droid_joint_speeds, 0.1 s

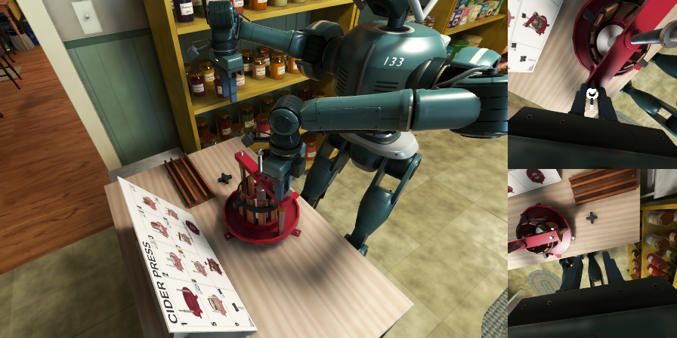R joints 111 59 -87 109 -72 107 -116, 400 -267 1093, -1 0 -100, -18 -98 0, 37. L joints 109 15 -110 83 -70 78 165, 492 37 976, 0 -1 -100, -98 -21 0, 20. Torso joints 371. Base. Camera 828 327 1438, -49 -57 -66, -74 67 -4

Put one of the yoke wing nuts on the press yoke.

[0.00, 0.00, 0.00, 0.00, 0.00, 0.00, 0.00, 0.67, 0.00, 0.00, 0.00, 0.00, 0.00, 0.00, 0.00, 0.99, 0.000, 0.000, 0.000, 0.00]
